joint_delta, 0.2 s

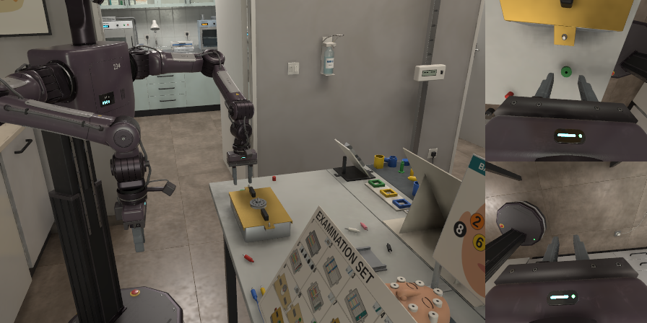R joints 105 64 -121 102 -72 3 -87, 454 -350 162, 0 0 -100, 54 -84 0, 28. L joints 86 50 -116 92 -60 -4 76, 470 278 57, 0 -1 -100, -83 -56 0, 48. Torso joints 856. Base. Camera 1015 -1010 709, -36 85 -38, 93 38 -3

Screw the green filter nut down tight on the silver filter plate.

L470486497472525496488500 B500500500
